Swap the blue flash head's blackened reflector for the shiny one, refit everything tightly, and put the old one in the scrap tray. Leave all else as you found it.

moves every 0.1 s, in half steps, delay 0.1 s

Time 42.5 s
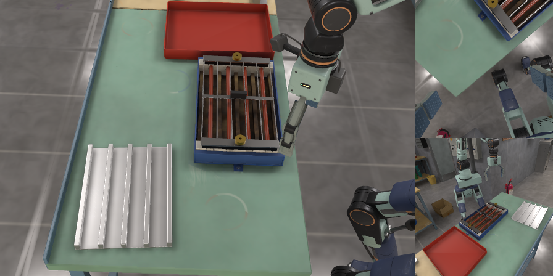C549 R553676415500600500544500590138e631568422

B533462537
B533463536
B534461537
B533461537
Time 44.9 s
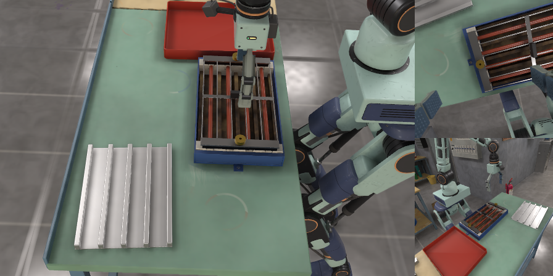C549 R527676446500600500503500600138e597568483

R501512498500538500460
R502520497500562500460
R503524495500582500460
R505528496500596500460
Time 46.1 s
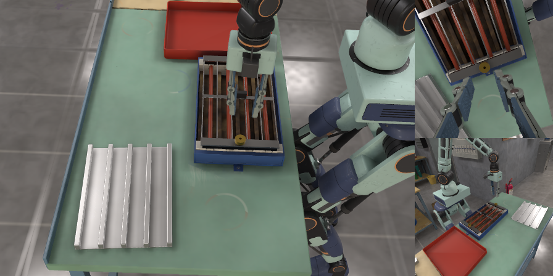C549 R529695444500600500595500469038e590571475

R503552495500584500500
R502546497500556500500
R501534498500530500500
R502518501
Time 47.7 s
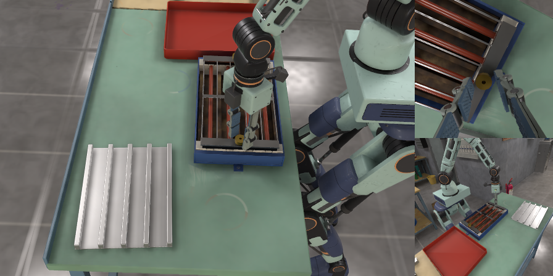C549 R529715443501600500562500421038e581578463

R500500500
hold
hold
hold
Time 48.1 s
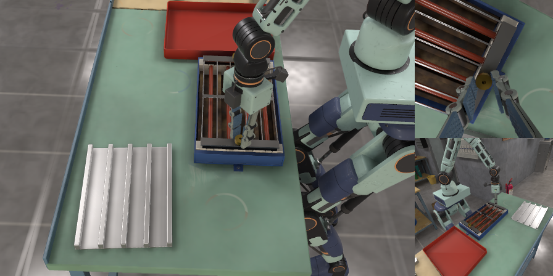C549 R529716443501600500562500421026e581578463

hold
hold
hold
R500500500499450502500
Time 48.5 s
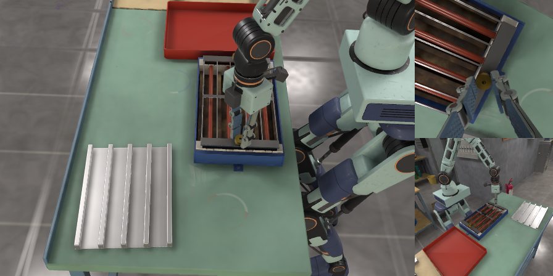C549 R529716443501600500562500421025e581578463

R500500500499400502500
R500500500500380500500
R500500500500384500500
R500500500499382502500
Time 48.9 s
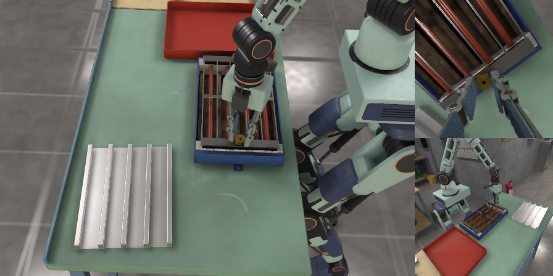C549 R529716443500600500595500469025e579578467

R500500500499378502500
R500500500499378502500
R501500498499380502500
R501500498497378501500
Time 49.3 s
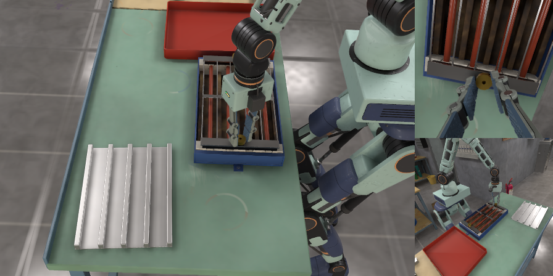C549 R529716443500600501578499563025e575578473

R500500500497380501500
R500500500497380501500
R500500500498382499500e482506536
R501498498498380499500
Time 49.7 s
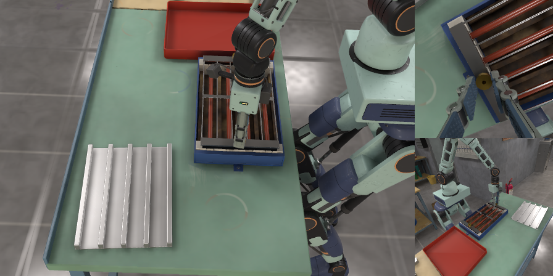C549 R529716443500600501499499600025e572579480

R501498498498380499500
R500498500498380499500
R500498500498382499500
R500498500498380499500e475512541
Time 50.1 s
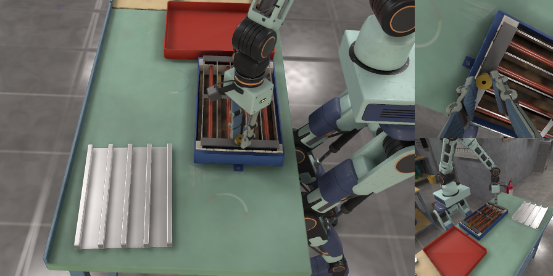C549 R529716443500600501422499562025e568580486

R500498500498378499500
R500498500498380499500
R500498500498378499500
R500498500498380499500
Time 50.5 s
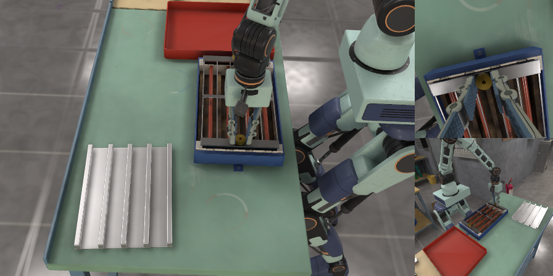C549 R529716443500600501403500477025e563584494

R500498500498378499500
R500498500500380500500
R500498500500382500500
R500498500500382500500e472534546
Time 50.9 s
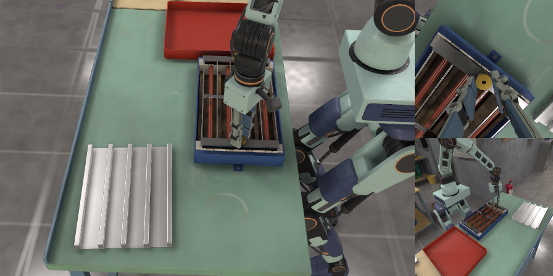C549 R529716443500600500458500409025e558589503

R500496500500390500500
R500496500498430499500
R500496500498474499513
hold
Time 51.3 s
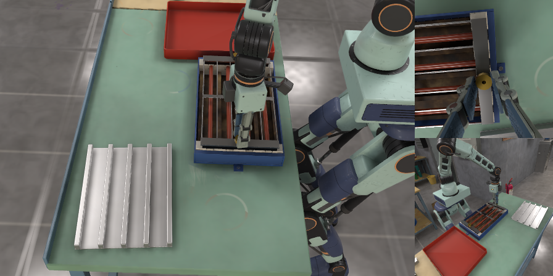C549 R529716443500600501521500402025e554594509

hold
hold
R500502500
hold
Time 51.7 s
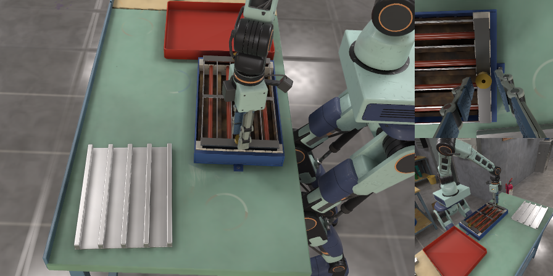C549 R529715443500600500521500402039e554594509

hold
R502500501500546500500
R502500501500592500500
R501500498500610500500
R498500499501608498500
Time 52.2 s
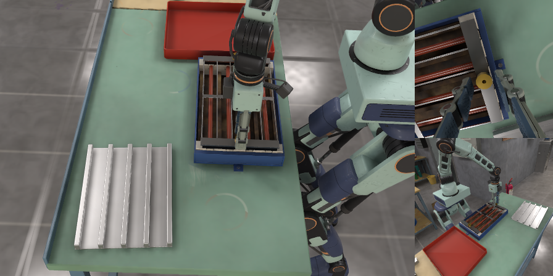C549 R529715443500600500477500403039e558589503

R498500499501608498500
R500500500500610500500
R502500501500612500500e521480466
R500500500501612498500
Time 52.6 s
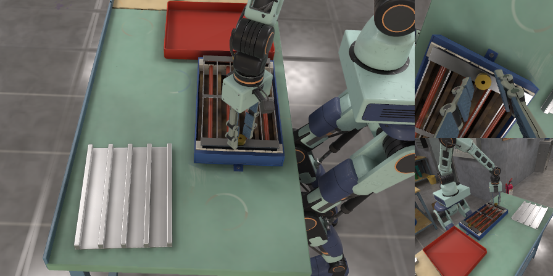C549 R529715443500600500413500450039e563584495

R500500500501612498500
R500500500500610500500
R502500501500610500500
R500500500501612498500
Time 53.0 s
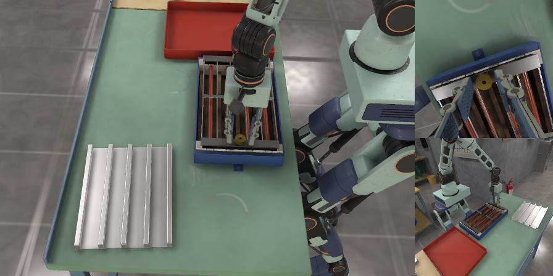C549 R529715443500600500402500520039e566581490

R500500500501608498500
R498500499500608500500
R500500500500612500500
R500500500501612498500e515496476
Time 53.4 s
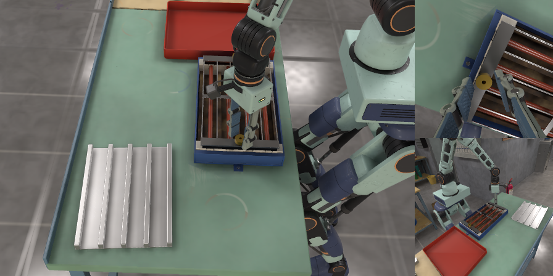C549 R529715443500600500449500586039e570579483

R500500500501612498500
R500500500500610500500
R500500500500608500500
R500500500500608500500
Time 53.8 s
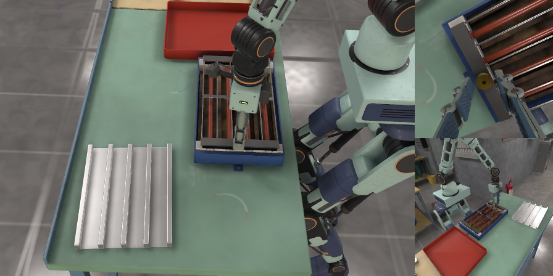C549 R529715443500600500540500592039e575578476

R500500500501610498500
R502500501501610498500
R500500500502610501500
R500500500502602501476e510498480
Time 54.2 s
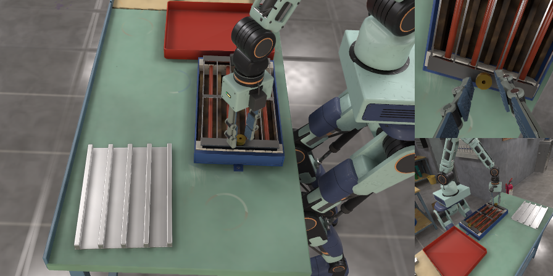C549 R529715443500600500594500533039e578578470

R500500500500564500500
hold
R500500500500504500500
hold
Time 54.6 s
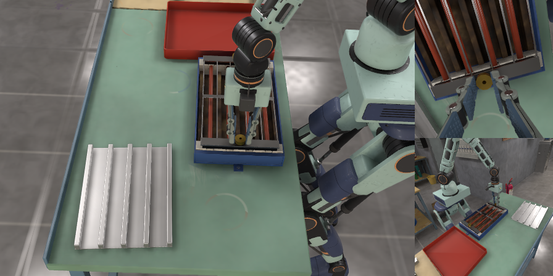C549 R529715443500600500600500495025e578578469

hold
hold
hold
R500500500500450500500
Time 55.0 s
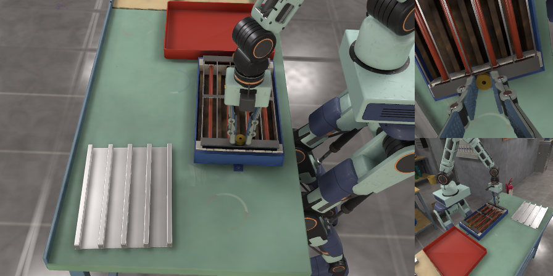C549 R529715443500600500600500495024e578578469

R500500500500400500500
R500500500500382500500
R500500500500382500500
R501500498500380500500
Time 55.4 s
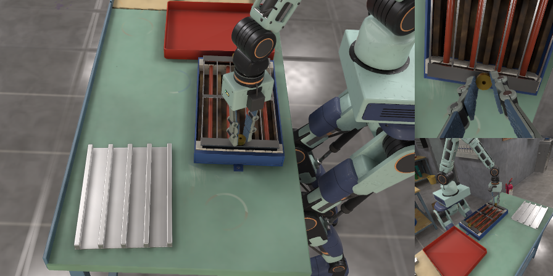C549 R529715443500600500580500560024e575578474

R501500498499382502500
R500500500499380502500
R500500500498380499500
R500500500498380499500
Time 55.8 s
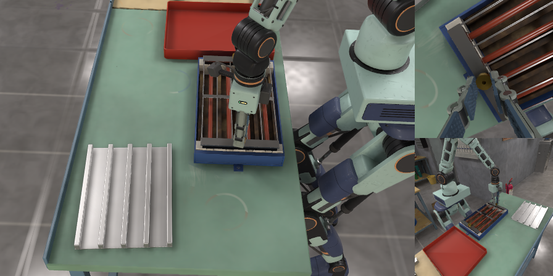C549 R529715443500600501503499600024e572579479

R500500500498380499500
R500500500498378499500e480510539
R500498500498380499500
R500498500498380499500
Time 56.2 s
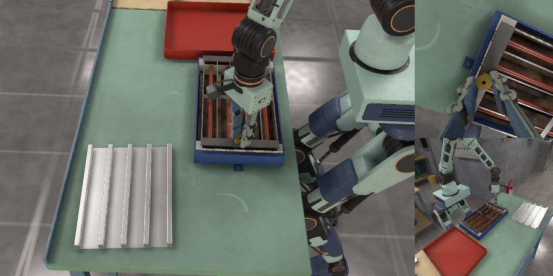C549 R529715443500600501424500565024e568581486

R500498500498380499500
R500498500498380499500
R500498500498380499500e474518545
R500498500498382499500
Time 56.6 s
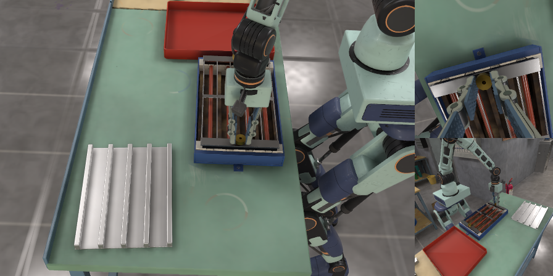C549 R529715443500600501402500480024e564584494

R500498500498382499500
R499498502498378499500
R499498502498380499500
R498498499497380501500
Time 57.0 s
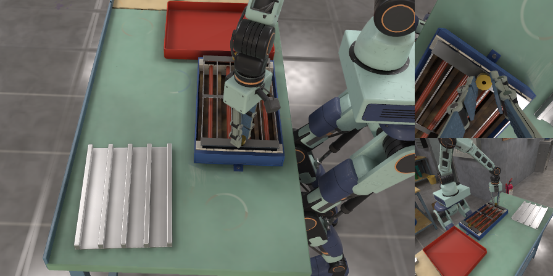C549 R529715443500600501454501411024e558589503

R498498499497382501500
R498498499497382501500e472538546
R498498499497380501500
R498496499497380501500
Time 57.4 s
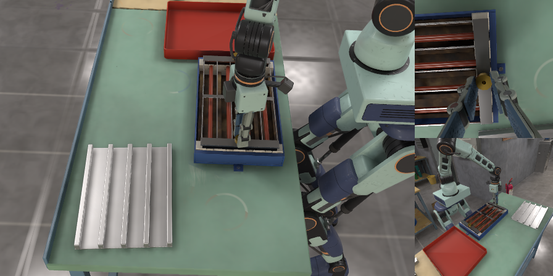C549 R529715443500600501541501409024e552596511

R498496499497390501500
R498496499497430501500
R498496499498472499514
hold
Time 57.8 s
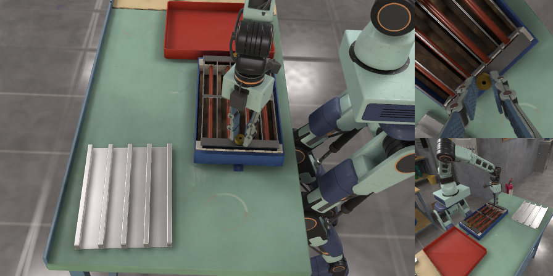C549 R529715443500600501588500452024e549601516

hold
hold
hold
hold
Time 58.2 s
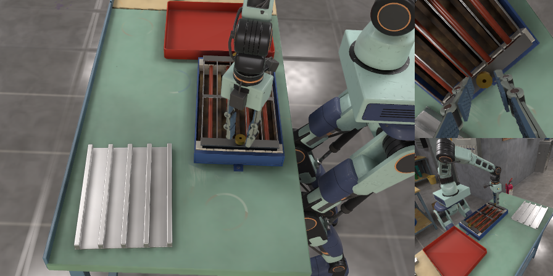C549 R529715443500600500588500452038e549601516

hold
R500502500500550500500
R500502500500598500500e518468476
R501498498500616500500
R501498498500618500500
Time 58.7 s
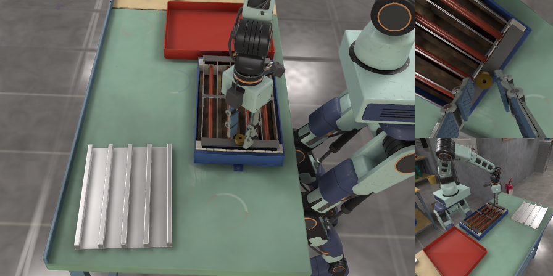C549 R529715443500600500557500418038e552596511

R500500500501620498500
R500500500501618498500
R500500500500618500500
R501500498500616500500e524474465
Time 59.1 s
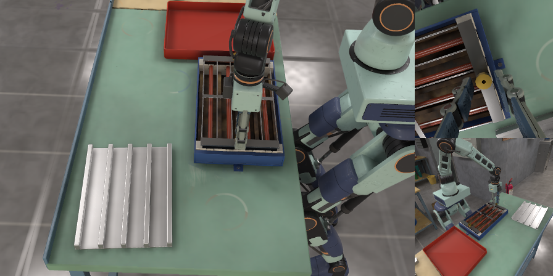C549 R529715443500600500472500404038e558588502

R501500498500618500500
R500500500501620498500
R500500500501618498500
R498500499500618500500
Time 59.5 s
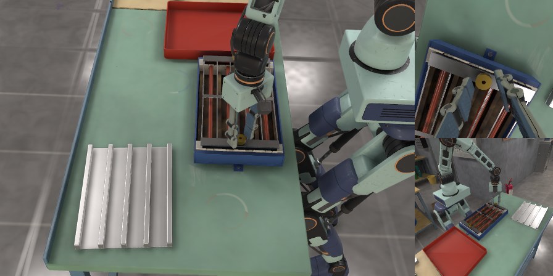C549 R529715443500600500413500451038e562584497

R500500500500618500500
R502500501501616498500
R500500500501616498500
R500500500500616500500
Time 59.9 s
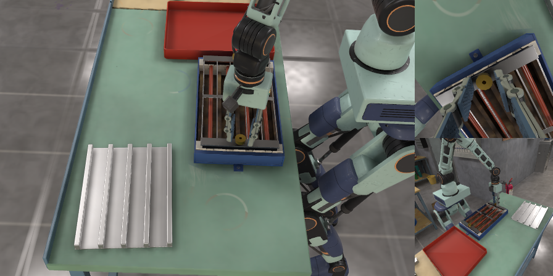C549 R529715443500600500411500546038e568580486

R500500500500618500500e519492474
R500500500501616498500
R499500502501616498500
R500500500500616500500
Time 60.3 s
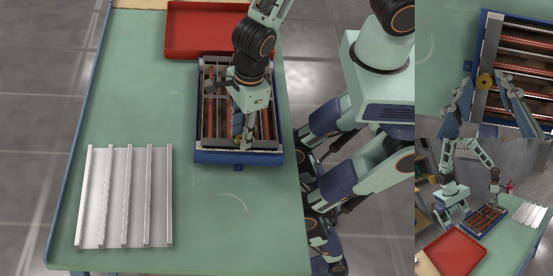C549 R529715443500600500479500598038e572579480

R502500501500616500500
R500500500500618500500
R500500500501616498500
R500500500501616498500
